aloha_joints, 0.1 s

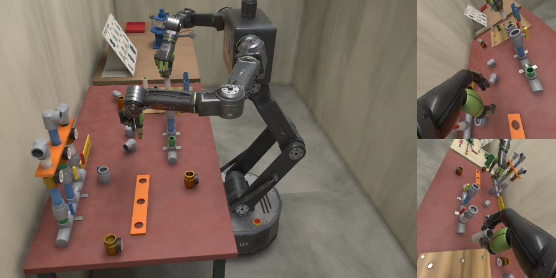R joints 72 50 -71 131 74 -64 16, 363 -63 1002, 1 3 -100, 44 90 3, 17, tips 15 32 124, 23 62 124, 5 65 125, -10 42 56, -22 42 51. L joints 73 68 -73 82 117 -73 -64, 479 358 971, -1 -1 -100, -32 95 -1, 43, tips 15 -18 125, 23 -76 126, 6 -76 125, -10 -40 66, -22 -40 59. Torso joints 441. Base. Camera 351 1478 1702, -10 -82 -57, -99 10 2
[1.271, 1.195, -1.265, 1.428, 2.046, -1.273, -1.116, 0.45, 0.015, -0.018, 0.125, 0.023, -0.076, 0.126, 0.006, -0.076, 0.125, -0.010, -0.040, 0.066, -0.022, -0.040, 0.059, 1.263, 0.865, -1.245, 2.286, 1.293, -1.109, 0.287, 0.18, 0.015, 0.032, 0.124, 0.023, 0.062, 0.124, 0.005, 0.065, 0.125, -0.010, 0.042, 0.056, -0.022, 0.042, 0.051, 0.441, 0.000, 0.000, 0.000]

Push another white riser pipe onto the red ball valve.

[1.270, 1.197, -1.266, 1.433, 2.044, -1.270, -1.115, 0.44, 0.015, -0.018, 0.125, 0.023, -0.076, 0.126, 0.007, -0.076, 0.125, -0.010, -0.041, 0.066, -0.021, -0.039, 0.059, 1.303, 0.679, -1.255, 2.250, 1.218, -1.176, 0.435, 0.02, 0.016, 0.052, 0.117, 0.022, 0.054, 0.122, 0.005, 0.053, 0.120, -0.011, 0.042, 0.056, -0.021, 0.041, 0.051, 0.441, 0.000, 0.000, 0.000]
